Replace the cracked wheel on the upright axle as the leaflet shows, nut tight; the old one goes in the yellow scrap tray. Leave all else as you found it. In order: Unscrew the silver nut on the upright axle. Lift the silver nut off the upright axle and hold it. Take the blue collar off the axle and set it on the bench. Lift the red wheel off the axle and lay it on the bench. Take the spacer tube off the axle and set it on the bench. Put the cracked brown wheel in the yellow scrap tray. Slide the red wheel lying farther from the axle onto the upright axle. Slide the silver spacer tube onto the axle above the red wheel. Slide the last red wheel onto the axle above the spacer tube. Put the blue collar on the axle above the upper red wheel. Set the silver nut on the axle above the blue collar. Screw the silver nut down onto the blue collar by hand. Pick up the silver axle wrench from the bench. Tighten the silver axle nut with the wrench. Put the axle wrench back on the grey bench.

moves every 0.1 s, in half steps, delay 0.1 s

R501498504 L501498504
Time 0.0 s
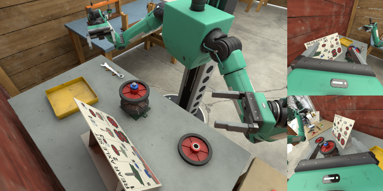C546 R452609437528524407404510474110e458664546 L552590324404514523524508597110e633662350

B498497503
B494488512
B489476525
B485464536
B481454546
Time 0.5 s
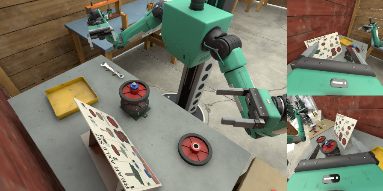C546 R454609438533525409405510469110e456664547 L559590329403514518519508598110e637662357

B478447553
B476443558
B475441560
B475441560
B477444557
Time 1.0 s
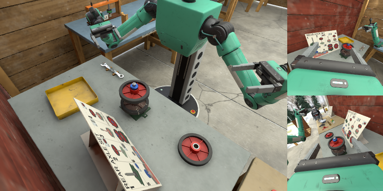C546 R461609444550525417414510450110e441664551 L586590359401514498499508600110e656662399

B480452549
B483460541
B487470531
B491481519
hold
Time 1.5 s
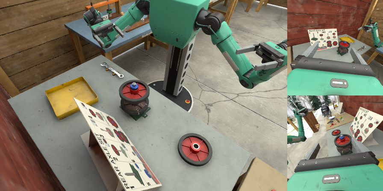C546 R465609450563524426423510437110e427664552 L601590385403514482483508598110e666662441

L504500499
hold
hold
hold
hold
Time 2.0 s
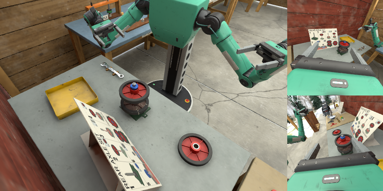C546 R465609449563525426423510437110e427664552 L602590385403514482483508598110e666662442

hold
hold
R505502495508500498483
R511504487516502498460
R517508477526504498460
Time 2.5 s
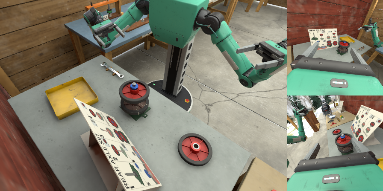C546 R466609448563528427422514439110e426663550 L602590385403514482483508598110e666662442

R522510472532504496460
R524512470536506495500
R525512469538506497500
R524512470537508499460
R525512469537510499460
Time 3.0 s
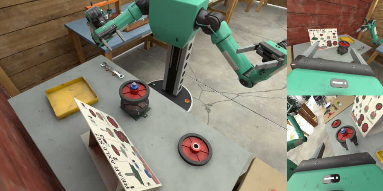C546 R472613440561547436421533449063e423654540 L602590385403514482483508598110e666662442

R524512472537512499500
R524512470535514500500
R522512470533514502500
R524510470533514502500
R524510470533516502500
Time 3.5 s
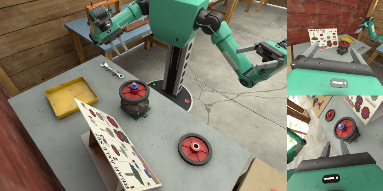C546 R479617430553568449415547475034e424641523 L602590385403514482483508598110e666662442

R522510470534518504500e523464441
R522510470532520507500
R524510470531520507500
R522512472531522507500
R522510472531522507500
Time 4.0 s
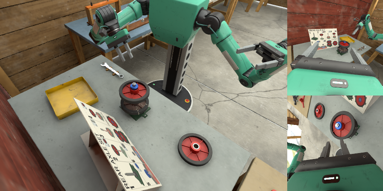C546 R484620422543582462411546501034e429633511 L602590385403514482483508598110e666662442

R522508470529524509500e529452450
R524508470528524512500e524438455
R522508470526524512500e523432459
R520508471524526513500e524428463
R520508471522526513500e534438461
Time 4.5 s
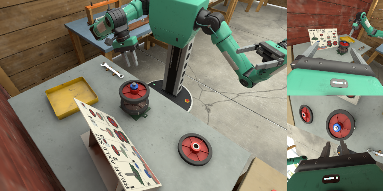C546 R490623413528593478411534532034e436618498 L602590385403514482483508598110e666662442

R522508470522526515500e545440456
R522508470520526516500e547438458
R520506471519528518500e551434463
R518506473517528519500e560436459
R519506475516524517500e563452464
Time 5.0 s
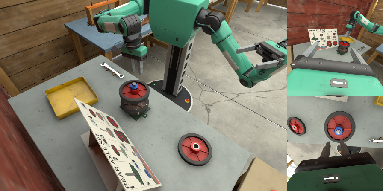C546 R495626404509599492420512558034e447601488 L602590385403514482483508598110e665662442

R516504480513520513500e558468469
R509500487508514508500e540476480
R503500495503508505500
hold
R501498504498500500500
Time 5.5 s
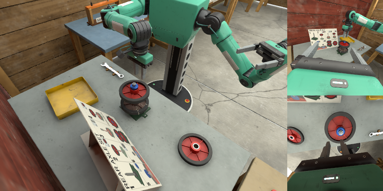C546 R498627400500600501428499569034e458592481 L602590385403514482483508598110e666662442

hold
hold
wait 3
R499496504
hold
hold
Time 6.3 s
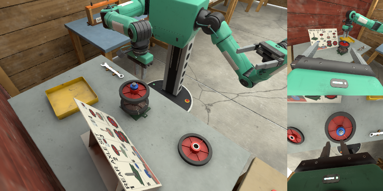C546 R498627400500600500428500569034e458592482 L602590385403514482483508598110e666662442

hold
R492514508
R480532511
R470546513
R466552514
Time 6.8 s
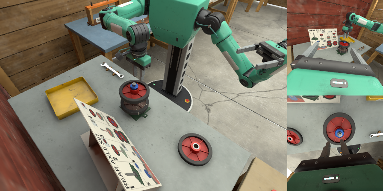C546 R495631401500600500428500569034e456594483 L602590385403514482483508598110e666662442

R474548512
R485540508
R495532505
R499528504
R499514504
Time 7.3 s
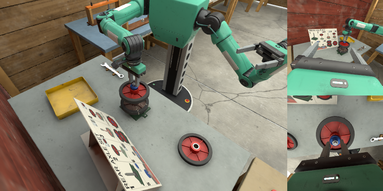C546 R491643403500600500428500569034e450601485 L602590385403514482483508598110e666662442

hold
hold
R500498502500500500466
hold
hold
hold
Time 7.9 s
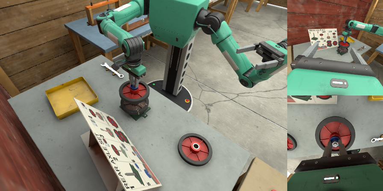C546 R491644403500600500428500569018e450602485 L602590385403514482483508598110e666662442

hold
hold
R499498504500456500500
R499498504500412500500
R499498502500390500500
R500498502500390500500
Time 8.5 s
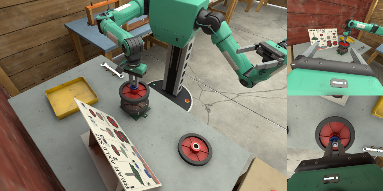C546 R491644403500600500403500526018e450602486 L602590385403514482483508598110e666662442

R500498502500390500500
R500498502500392500500
R500498502500392500500
R500498502500392500500
R501498504500392500500
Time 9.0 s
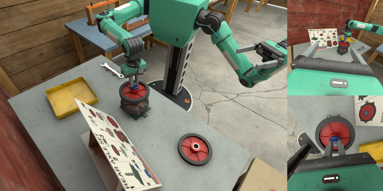C546 R491644403500600500426500433018e450600486 L602590385403514482483508598110e666662442

R501498504500392500500
R501498504500390500500
R501498504500392500500
R500498502500392500500
R500498502500390500500
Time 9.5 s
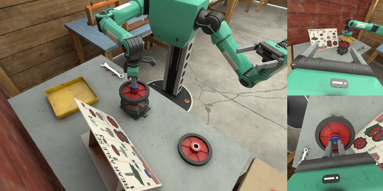C546 R491644403500600500516500401018e450600486 L602590385403514482483508598110e666662442

R501498504500392500500e505510497
R501498504500390500500
R501498504500390500500
R501498504500392500500
R501498504500394500500
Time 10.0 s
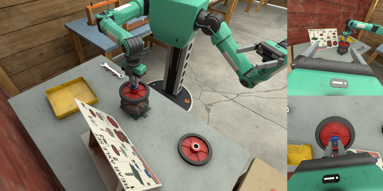C546 R491644403500600500587500451018e450600486 L602590385403514482483508598110e666662441

R501498504500398500500
R501498504500436500500
R501498504500476500500
hold
hold
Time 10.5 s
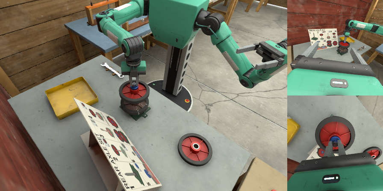C546 R491644403500600500600500507018e450600486 L602590385403514482483508598110e666662441

R501498504500502500512
hold
R499498502
R497498503500500500500
R499498502500508500500
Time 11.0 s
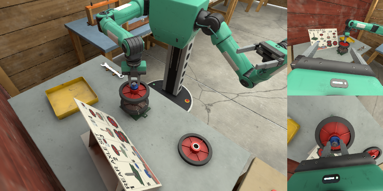C546 R491644403500600500600500507030e450600486 L602590385403514482483508598110e666662441

R499498504500544500500
R501498504500584500500
R499498502500606500500
R499498502500608500500
R499498502500610500500
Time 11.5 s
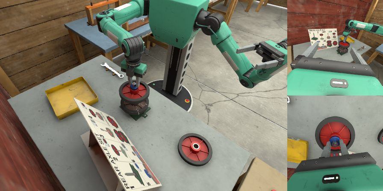C546 R491644403500600500580500440030e450600486 L602590385403514482483508598110e666662441

R501498504500612500500
R501498504500610500500
R501498504498610500500
R499498502498610500500
R499498502500610500500
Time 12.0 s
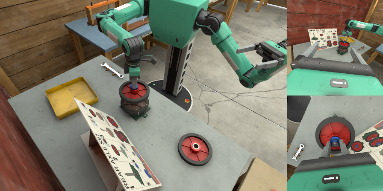C546 R491644403500600500501500400030e450600486 L602590385403514482483508598110e666662441

R499498502500610500500
R501498504500610500500
R501498504500608500500
R499498504500610500500e502510500
R499498502498608500500
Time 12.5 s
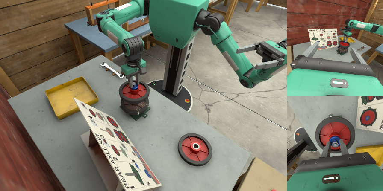C546 R491644403500600500416500445030e450600486 L602590385403514482483508598110e666662441

R499498502498610500500
R500498502500610500500
R501498504500612500500
R501498504500612500500
R499498504500610500500
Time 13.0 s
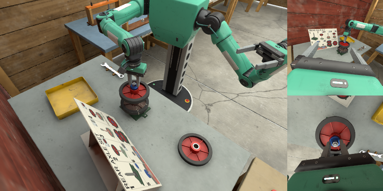C546 R491644403500600500414500550030e450601486 L602590385403514482483508598110e666662442

R499498502500610500500
R499498502500608500500
R500498502500610500500
R501498504500610500500
R499498504500610500500
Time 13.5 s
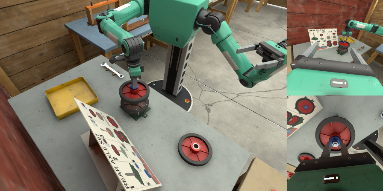C546 R491644403500600500487500599030e450601486 L602590385403514482483508598110e666662442

R499498504500602500500
R499498504500564500500
R500498502500524500500
hold
R501498504500500500470
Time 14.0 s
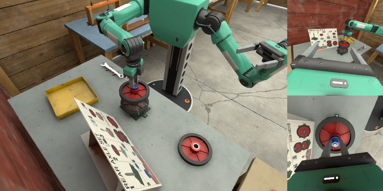C546 R491644403500600500545500590030e450602486 L602590385403514482483508598110e666662442

hold
hold
hold
R499498504500492500500
R499496504500454500500
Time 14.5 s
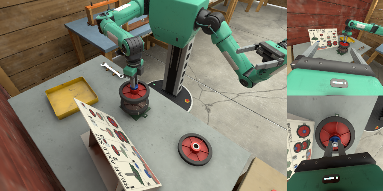C546 R491644403500600500544500590018e450602486 L602590385403514482483508598110e666662442

R499496504500414500500
R499496504500396500500
R499496502500390500500
R499496502500390500500
R499496502500390500500
